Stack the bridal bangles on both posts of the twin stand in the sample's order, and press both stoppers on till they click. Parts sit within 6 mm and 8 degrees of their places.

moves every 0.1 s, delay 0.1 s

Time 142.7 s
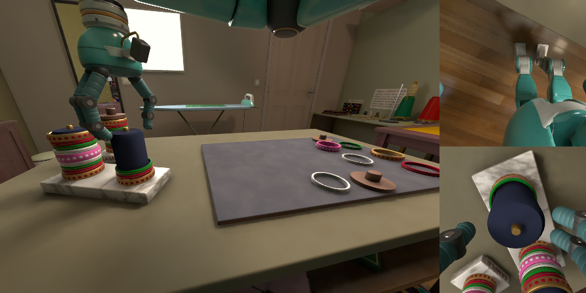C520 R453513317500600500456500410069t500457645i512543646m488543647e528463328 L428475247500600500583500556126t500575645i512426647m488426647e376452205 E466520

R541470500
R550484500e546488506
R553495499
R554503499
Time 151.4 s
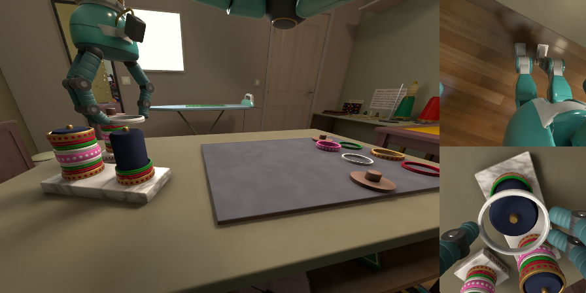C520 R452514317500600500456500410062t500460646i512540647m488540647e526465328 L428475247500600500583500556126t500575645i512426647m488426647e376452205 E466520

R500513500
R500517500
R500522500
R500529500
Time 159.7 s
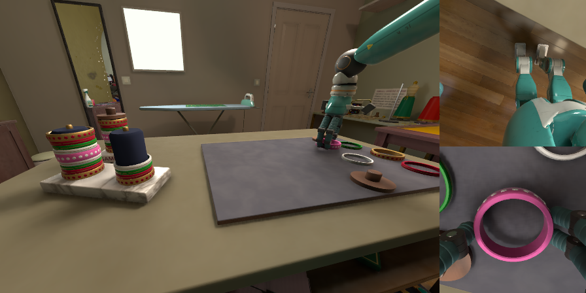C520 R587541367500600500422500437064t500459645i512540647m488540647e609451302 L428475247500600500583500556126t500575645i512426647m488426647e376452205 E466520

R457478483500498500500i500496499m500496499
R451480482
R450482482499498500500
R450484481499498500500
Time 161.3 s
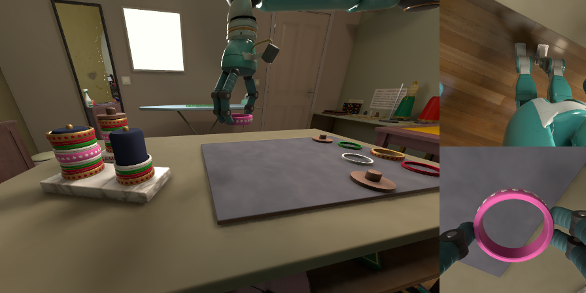C520 R500516335500600500430501429064t500459645i512540646m488540646e576459326 L428475247500600500583500556126t500575645i512426647m488426647e376452205 E466520

R448491481499498500500
R449493481500498500500
R448493481500498501500
R448494480500498501500
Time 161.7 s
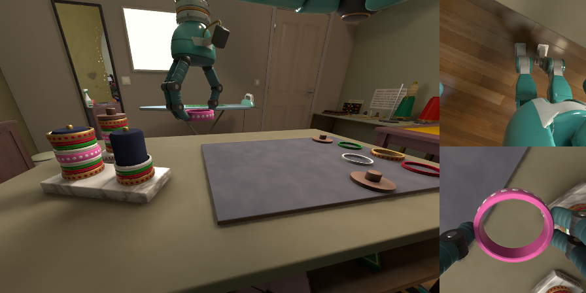C520 R478512326500600500432500427064t500459645i512540646m488540646e553461331 L428475247500600500583500556126t500575645i512426647m488426647e376452205 E466520

R448496481500498500500
R449498481500498500500
R456501484500498501500
R467503488
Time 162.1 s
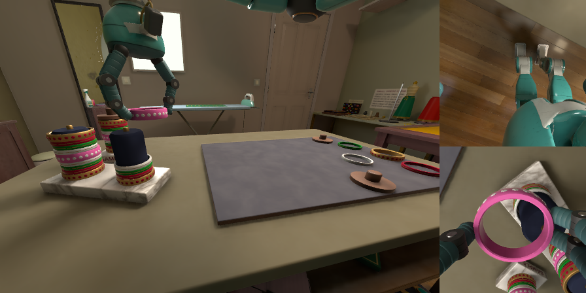C520 R457511318501600500434500425064t500459645i512540646m488540646e531461329 L428475247500600500583500556126t500575645i512426647m488426647e376452205 E466520

R480503493500499501500
R492501497
hold
hold
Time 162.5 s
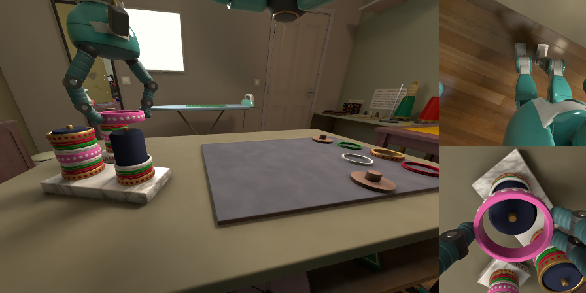C520 R451512316500600500435500424064t500459645i512540646m488540646e526462327 L428475247500600500583500556126t500575645i512426647m488426647e376452205 E466520

R499505501
R498511501
R499515501
R500518500
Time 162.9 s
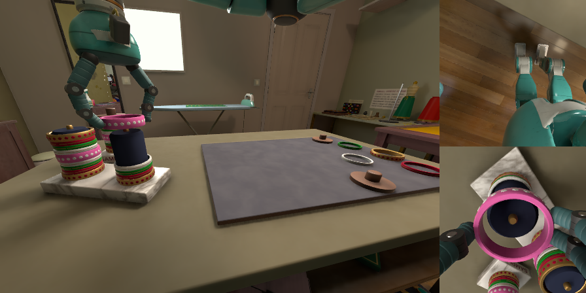C520 R451516317500600500435500424064t500459645i512540646m488540646e526464327 L428475247500600500583500556126t500575645i512426647m488426647e376452205 E466520

R500526500
R500532500
R500532500
R500526500
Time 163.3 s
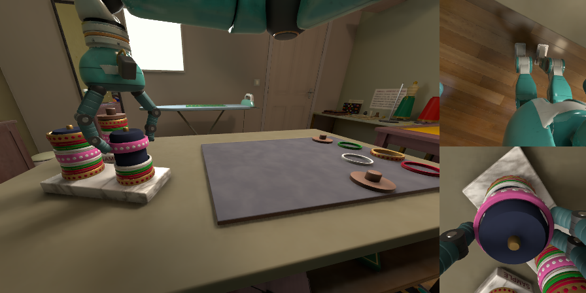C520 R451528317500600500435500424064t500459645i512540646m488540646e526470328 L428475247500600500583500556126t500575645i512426647m488426647e376452205 E466520

R500515500
hold
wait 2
Rt500502500i500498500m500498500
Rt500499500i500499500m500499500
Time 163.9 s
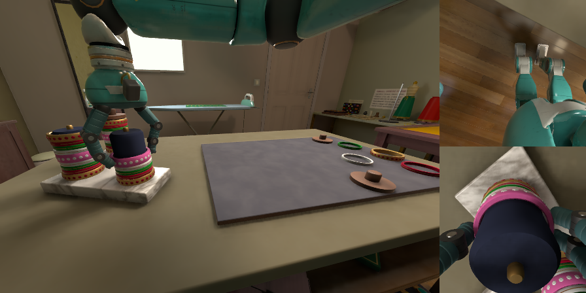C520 R451532317500600500435500424067t500457645i512542646m488541646e526472328 L428475247500600500583500556126t500575645i512426647m488426647e376452205 E466520

R500500500t500498500i500502500m500502500
Rt500498500i500503500m500503500
hold
Rt500499500
hold
R500499500
hold
R500499500
R500493500
R500483500
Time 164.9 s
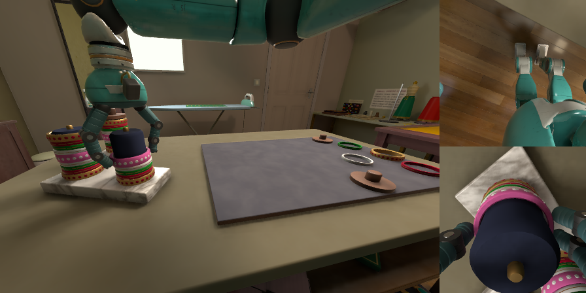C520 R451531317500600500435500424069t500457645i512543646m488543646e526471328 L428475247500600500583500556126t500575645i512426647m488426647e376452205 E466520

R500469500e498480499
R501456500
R505448500
R512447501
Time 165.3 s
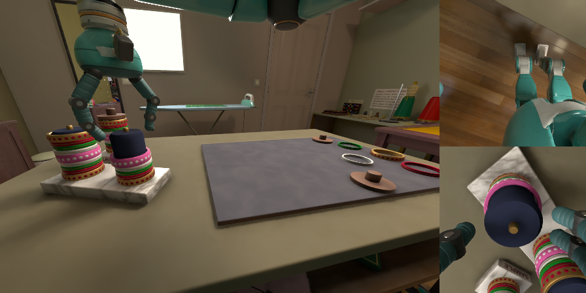C520 R452514317499600500435500424069t500457645i512543646m488543646e527462327 L428476247500600500583500556126t500575645i512426647m488426647e376452205 E466520

R522451504
R534460506
R545471508
R551482509500500499500
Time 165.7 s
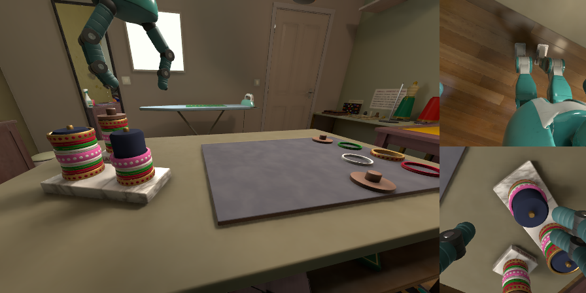C520 R465496319499600500435500424069t500457645i512543646m488543646e539453329 L428476247500600500583500556126t500575645i512426647m488426647e376452205 E466520

R554493510
R555500510
R555505510
R555509510
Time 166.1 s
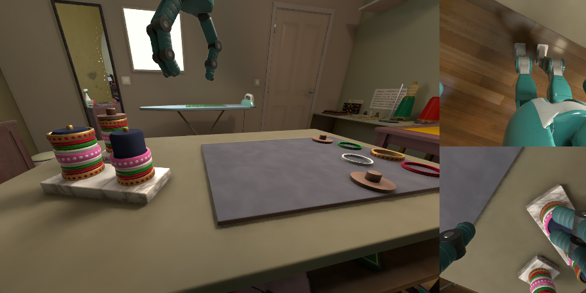C520 R489495324500600500435500424069t500457645i512543646m488543646e563453328 L428476247500600500583500556126t500575645i512426647m488426647e376452205 E466520

R554512510
R554515509
R553516509
R552517510501500500500
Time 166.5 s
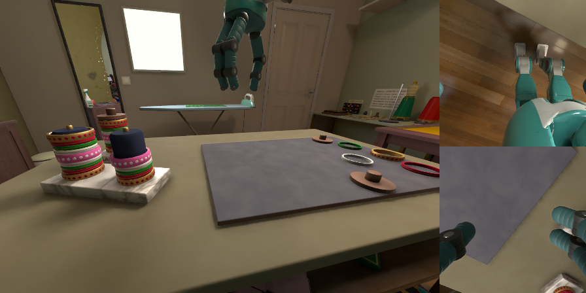C520 R513501328500600500435500424069t500457645i512543646m488543646e587453320 L428476247500600500583500556126t500575645i512426647m488426647e376452205 E466520

R552519510
R551520509
R551520509
R551521510
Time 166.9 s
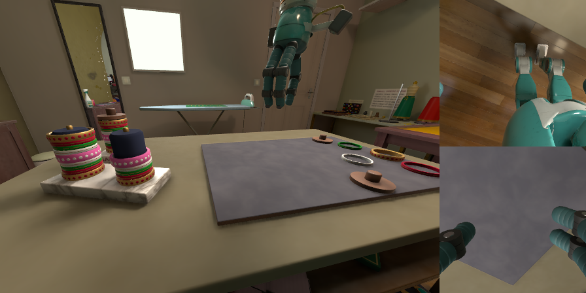C520 R535509332500600500435500424069t500457645i512543646m488543646e606448305 L428476247500600500583500556126t500575645i512426647m488426647e376452205 E466520

R551522510
R550522510e519488467
R550522510e515490471
R550523510501500500500e511491475
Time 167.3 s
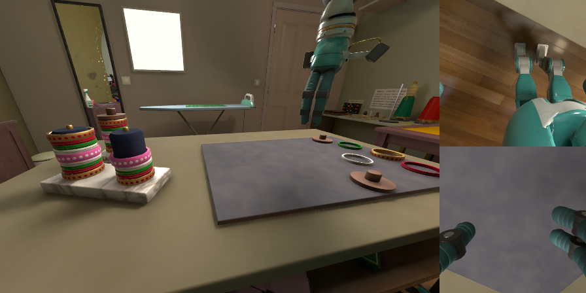C520 R557519336500600499435499424069t500457645i512543646m488543646e614442290 L428476247500600500583500556126t500575645i512426647m488426647e376452205 E466520

R551523510
R550524510
R549524510501501499500
R549523510
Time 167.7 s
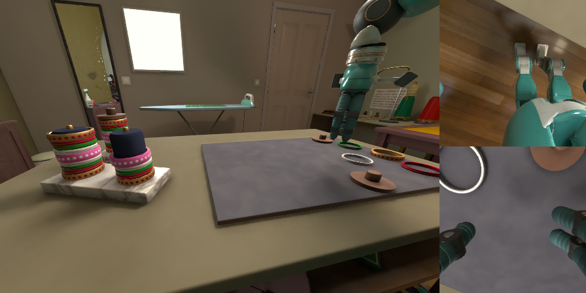C520 R579530340500600500435500424069t500456645i512543646m488543646e617439283 L428475247500600500583500556126t500575645i512426647m488426647e376452205 E466520

R544519509
R533514506
R520508504
hold
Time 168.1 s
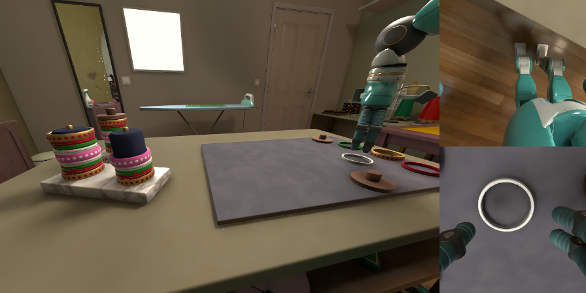C520 R594536343500600500435500424069t500456645i512543646m488543646e617439282 L428475247500600500583500556126t500575645i512426647m488426647e376452205 E466520

R501501500
hold
hold
hold
R500507501
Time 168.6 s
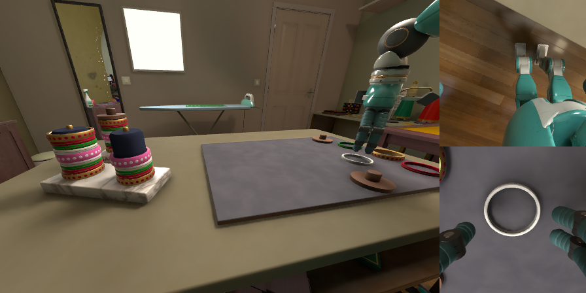C520 R594536343500600500434500424069t500456645i512543646m488543646e617439282 L428475247500600500583500556126t500575645i512426647m488426647e376452205 E466520

R500515502
R500519502
R500518501
R500515500
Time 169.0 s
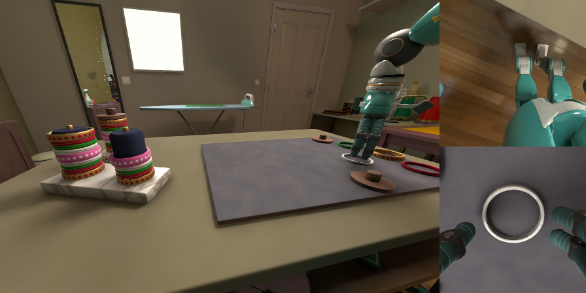C520 R594542344500600500435500424069t500456645i512543646m488543646e616441286 L428475247500600500583500556126t500575645i512426647m488426647e376452205 E466520

R500511500
hold
R500502500
hold
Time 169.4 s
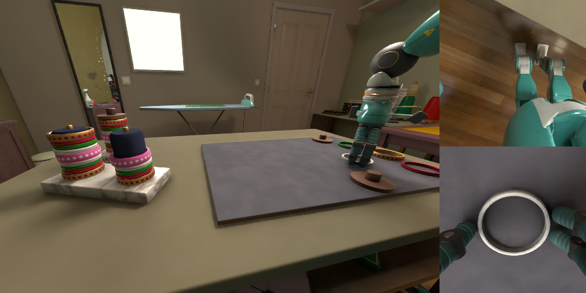C520 R594546343500600500435500424069t500456645i512543646m488543646e616441288 L428475247500600500583500556126t500575645i512426647m488426647e376452205 E466520

hold
Rt500505500i500495500m500495500
R500500500
Rt500505500m500495500
Rt500505500i500495500m500495500
Rt500500501i500495500m500500501
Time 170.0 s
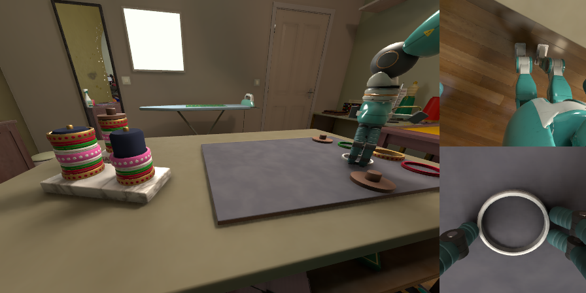C520 R594546343500600500435500424062t500460646i512539646m488539647e616441288 L428475247500600500583500556126t500575645i512426647m488426647e376452205 E466520

Rt500501500i500499500m500499500
Rt500502500
hold
hold
hold
R500500500
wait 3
R500499500
R500498500
R496494499e503501496
R489489498
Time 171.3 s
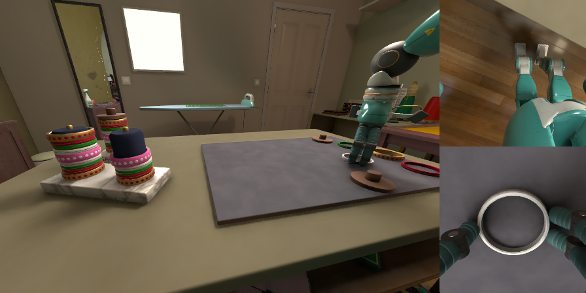C520 R594545343500600500435500424062t500460646i512540646m488539647e616441287 L428475247500600500583500556126t500575645i512426647m488426647e376452205 E466520

R478484496
R464481493
R454480490
R450481490
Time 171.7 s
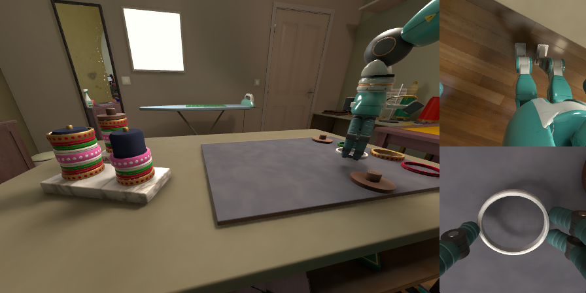C520 R582538341501600500435501424062t500460646i512540646m488539647e616441286 L428475247500600500583500556126t500575645i512426647m488426647e376452205 E466520

R450482490
R449482490499500501500
R449483490
R449484489
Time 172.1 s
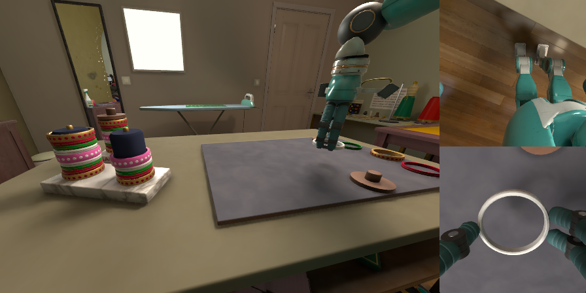C520 R560530337500600501434501425062t500460646i512540646m488539647e613443293 L428475247500600500583500556126t500575645i512426647m488426647e376452205 E466520

R449484489499499500500
R448484490
R448485490
R448486490e470515534
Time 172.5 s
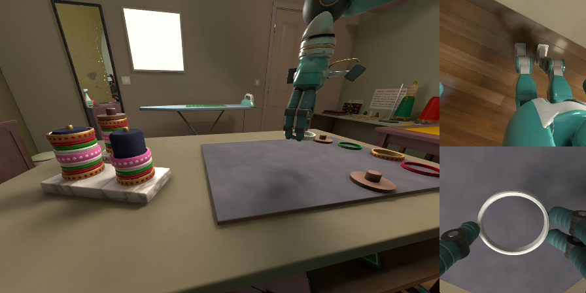C520 R538523333500600500435500424062t500460646i512540646m488539647e605451306 L428475247500600500583500556126t500575645i512426647m488426647e376452205 E466520

R449486490e463513534
R448486490499500500500e460510532
R448487490
R448489490
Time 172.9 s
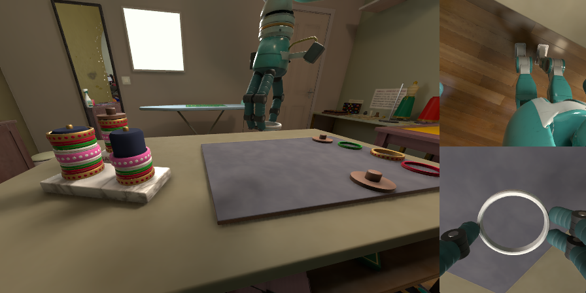C520 R515517328500600500435500424062t500460646i512540646m488539647e587455320 L428475247500600500583500556126t500575645i512426647m488426647e376452205 E466520

R448489491
R447489491
R447490490
R447492490
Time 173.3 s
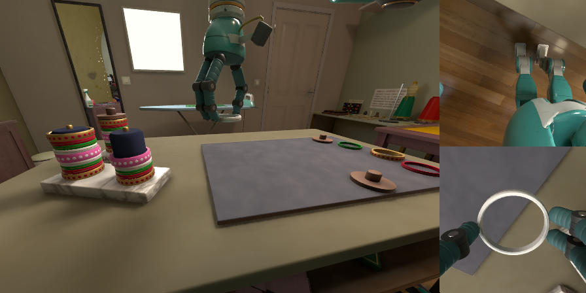C520 R492512324500600500435500424062t500460646i512540646m488539647e564458329 L428475247500600500583500556126t500575645i512426647m488426647e376452205 E466520

R447494490
R446495490
R446498490e447499497
R448502491e450500494
